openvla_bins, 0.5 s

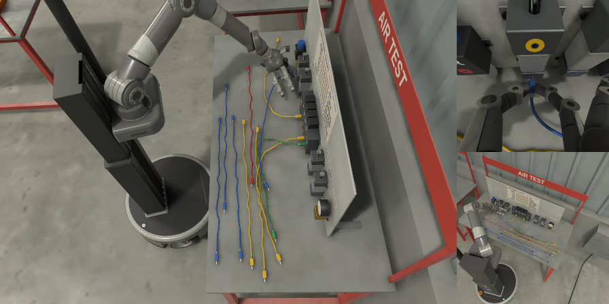R 307 -392 1696, 71 40 58, -10 87 -48, 7, tips 0 -18 174, 30 125 157, 0 12 177, -30 127 155. Base. Camera 1368, -8 -49 -87

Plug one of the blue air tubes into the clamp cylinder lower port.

136 129 128 128 128 128 1 128 128 128 128 128 128 128 128 128 128 128 128 128 128 128
